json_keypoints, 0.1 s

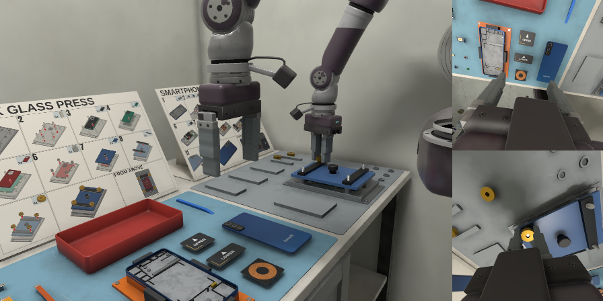R 438 -157 59, 1 0 -100, -96 29 -1, 25. L 369 308 175, 1 0 -100, 2 -100 0, 88. Base. Camera 38 686 322, 65 -72 -25, -75 -66 -4
{"right": {"points": [436.6, -157.2, 179.4, 459.3, -163.8, 59.6, 416.0, -150.9, 59.2]}, "left": {"points": [368.2, 307.6, 294.6, 370.3, 253.4, 174.6, 368.2, 361.7, 174.6]}, "base": [0.0, 0.0, 0.000]}

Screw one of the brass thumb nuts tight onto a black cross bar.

{"right": {"points": [435.8, -158.0, 179.6, 465.4, -166.3, 59.8, 408.0, -148.1, 59.5]}, "left": {"points": [367.9, 307.7, 294.7, 370.2, 253.4, 174.8, 368.1, 361.7, 174.6]}, "base": [0.1, -0.2, 0.000]}
